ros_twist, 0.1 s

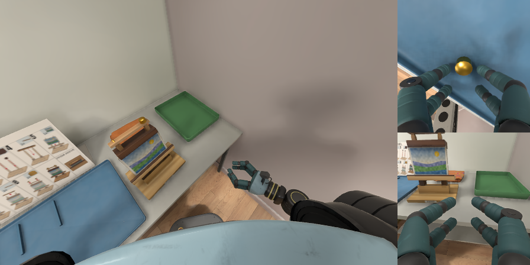R 296 -184 166, 71 67 -21, 68 -73 0, 22, tips 19 -19 131, 19 19 131, -19 19 131, -19 -19 131. L 48 508 28, -2 -18 -98, 99 -11 0, 37, tips 18 27 131, 19 -27 131, -19 -27 131, -19 27 131. Base. Camera 122 -10 697, 58 -10 -81, -17 -99 0

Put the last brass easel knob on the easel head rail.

right_twist: {linear: {x: 0.000, y: 0.000, z: 0.000}, angular: {x: 0.00, y: 0.00, z: 0.00}}
right_gripper: {position: 0.022}
right_thumb: {thumb_x: 0.000, thumb_y: 0.000, thumb_z: 0.000}
right_index: {index_x: 0.000, index_y: 0.000, index_z: 0.000}
right_middle: {middle_x: 0.000, middle_y: 0.000, middle_z: 0.000}
right_ring: {ring_x: 0.000, ring_y: 0.000, ring_z: 0.000}
left_twist: {linear: {x: 0.000, y: 0.000, z: 0.000}, angular: {x: 0.00, y: 0.00, z: 0.00}}
left_gripper: {position: 0.038}
left_thumb: {thumb_x: 0.000, thumb_y: 0.000, thumb_z: 0.000}
left_index: {index_x: 0.000, index_y: 0.000, index_z: 0.000}
left_middle: {middle_x: 0.000, middle_y: 0.000, middle_z: 0.000}
left_ring: {ring_x: 0.000, ring_y: 0.000, ring_z: 0.000}
cmd_vel: {linear: {x: 0.000, y: 0.000}, angular: {z: 0.00}}
